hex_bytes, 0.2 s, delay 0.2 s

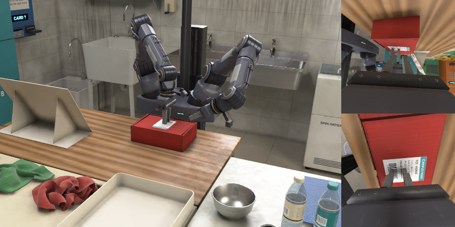R -10 660 1607, -1 100 -2, -41 -3 -91, 25. L 112 596 1498, -65 56 51, -62 0 -79, 23. Base. Camera 751, 1 36 93, 100 -2 0

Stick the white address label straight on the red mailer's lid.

800800800800800800C5C7F97FF80A800800800CA7800800800
